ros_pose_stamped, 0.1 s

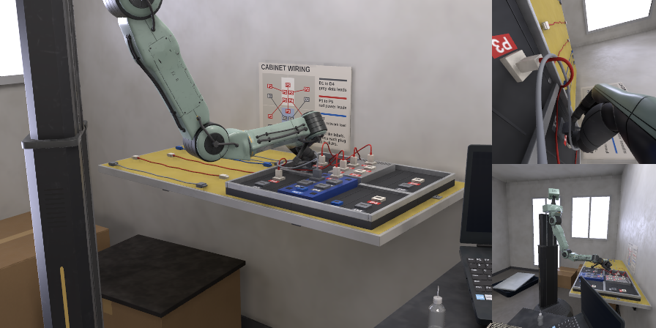R 604 392 58, 51 48 -72, -49 84 21, 8, tips 13 38 149, 22 74 152, 8 55 74, -14 53 66. Base. Camera 111 -1481 531, 15 96 -24, 99 -16 -2
pose: {position: {x: 0.6041, y: 0.3916, z: 0.0575}, orientation: {x: -0.204, y: 0.904, z: 0.191, w: 0.323}}
gripper: {position: 0.0078}
thumb: {thumb_x: 0.0132, thumb_y: 0.0376, thumb_z: 0.1486}
index: {index_x: 0.0217, index_y: 0.0742, index_z: 0.1515}
middle: {middle_x: 0.0084, middle_y: 0.0549, middle_z: 0.0739}
ring: {ring_x: -0.0140, ring_y: 0.0526, ring_z: 0.0659}
base: {forward: 0.0000, left: 0.0000, turn_left: 0.000}

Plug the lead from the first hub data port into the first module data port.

pose: {position: {x: 0.6059, y: 0.3915, z: 0.0464}, orientation: {x: -0.192, y: 0.907, z: 0.202, w: 0.316}}
gripper: {position: 0.0000}
thumb: {thumb_x: 0.0222, thumb_y: 0.0706, thumb_z: 0.1366}
index: {index_x: 0.0267, index_y: 0.0392, index_z: 0.1365}
middle: {middle_x: 0.0076, middle_y: 0.0548, middle_z: 0.0746}
ring: {ring_x: -0.0140, ring_y: 0.0525, ring_z: 0.0667}
base: {forward: -0.0001, left: 0.0000, turn_left: 0.000}
